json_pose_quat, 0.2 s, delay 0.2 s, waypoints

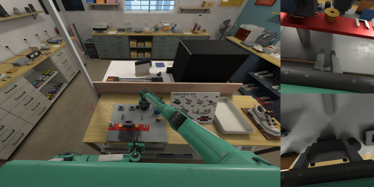R 685 -31 53, -1 0 -100, 0 100 0, 77. L 387 29 70, 82 -3 -57, -4 -100 0, 14. Base. Head 1 47. Camera 135 2 849, 68 1 -73, 2 -100 0
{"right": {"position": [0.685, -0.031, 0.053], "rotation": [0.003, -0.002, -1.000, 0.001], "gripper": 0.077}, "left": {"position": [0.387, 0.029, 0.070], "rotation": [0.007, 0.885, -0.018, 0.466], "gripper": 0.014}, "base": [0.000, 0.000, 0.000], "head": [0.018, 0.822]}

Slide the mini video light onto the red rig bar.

{"right": {"position": [0.684, -0.030, 0.065], "rotation": [-0.001, 0.001, -1.000, -0.002], "gripper": 0.067}, "left": {"position": [0.387, 0.028, 0.071]}, "base": [0.000, 0.000, -0.001], "head": [0.018, 0.820]}
